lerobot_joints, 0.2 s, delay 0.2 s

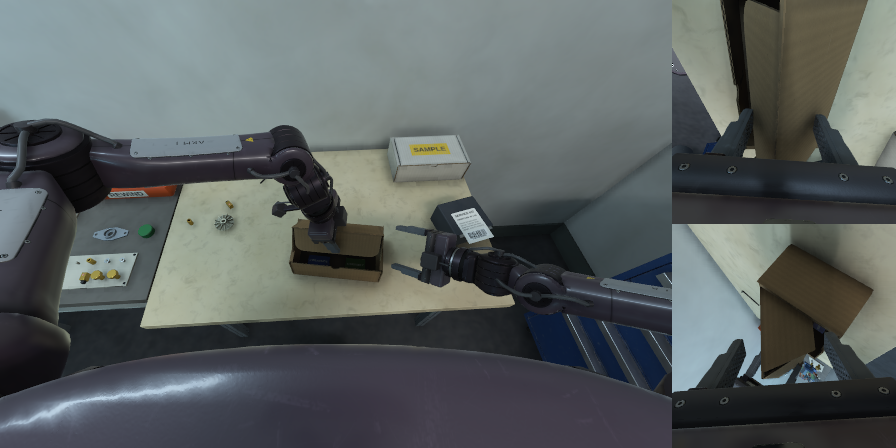R joints 56 77 -109 117 9 6 4, 418 -154 917, 51 71 -49, -75 8 -66, 84. L joints 82 26 -101 98 -61 -7 62, 451 -3 921, 6 -26 -96, 99 -12 9, 64. Torso joints 806. Base. Head 0 58. Camera 124 -2 1502, 53 0 -85, 0 -100 0
{"right_j1.pos": 56.2, "right_j2.pos": 77.3, "right_j3.pos": -109.5, "right_j4.pos": 117.3, "right_j5.pos": 9.4, "right_j6.pos": 6.0, "right_j7.pos": 4.0, "right_grip.pos": 76, "left_j1.pos": 82.0, "left_j2.pos": 25.7, "left_j3.pos": -101.1, "left_j4.pos": 98.1, "left_j5.pos": -60.8, "left_j6.pos": -7.4, "left_j7.pos": 62.1, "left_grip.pos": 58, "t1.pos": 806.0, "forward.pos": 0.0, "left.pos": 0.0, "turn_left.pos": 0.0, "pan.pos": 0.0, "tilt.pos": 58.1}

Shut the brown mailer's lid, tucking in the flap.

{"right_j1.pos": 48.3, "right_j2.pos": 87.0, "right_j3.pos": -111.7, "right_j4.pos": 114.7, "right_j5.pos": 25.0, "right_j6.pos": 6.5, "right_j7.pos": -10.3, "right_grip.pos": 48, "left_j1.pos": 77.7, "left_j2.pos": 30.7, "left_j3.pos": -106.0, "left_j4.pos": 108.4, "left_j5.pos": -48.1, "left_j6.pos": -27.7, "left_j7.pos": 57.9, "left_grip.pos": 66, "t1.pos": 805.8, "forward.pos": 0.0, "left.pos": 0.0, "turn_left.pos": 0.0, "pan.pos": -0.1, "tilt.pos": 58.0}
